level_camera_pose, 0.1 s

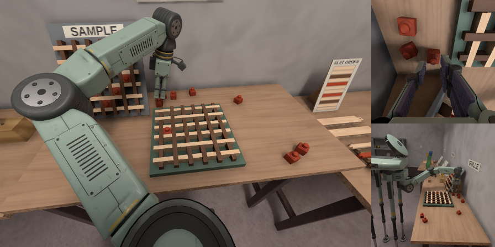R -110 344 505, -22 98 -3, 12 -1 -99, 27. Base. Head -7 47. Camera 415, 0 73 68, 100 0 0
R473586376478598497512499401027 B500500500 E500500

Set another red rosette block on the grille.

R473586376478598497512500401027 E499500
